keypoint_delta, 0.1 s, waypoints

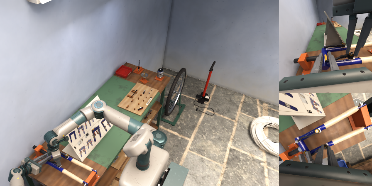R -451 1436 905, 0 100 0, 47 0 -89, 16. L -539 1450 960, 41 42 81, 89 0 -45, 24. Base. Camera 1568, 4 66 75, 100 -6 0

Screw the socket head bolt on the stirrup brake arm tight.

R500500500508500486494500514 L500499501478501510521501488 B500500500
